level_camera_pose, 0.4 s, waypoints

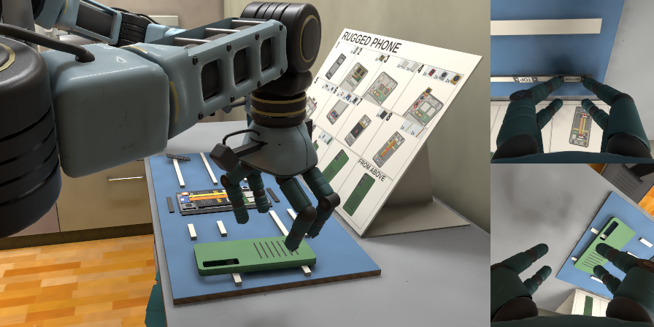R 43 268 485, 4 100 4, -70 0 72, 63, tips 19 -40 123, 19 39 123, -19 40 123, -19 -39 122. L 57 347 1011, 19 98 4, -23 0 97, 29, tips 19 23 131, 19 -22 131, -19 -23 131, -19 22 131. Base. Camera 384, 1 36 93, 100 -2 0
R511567371504600504430500572063t500500500i500500500m500500500r500500500 L514587503519598504477500597029t500500500i500500500m500500500r500500500 B500500500

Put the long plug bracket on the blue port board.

R511567371503600504430500572063 L514587503519598504477500597017t500493500i500507500m500508500r500492500
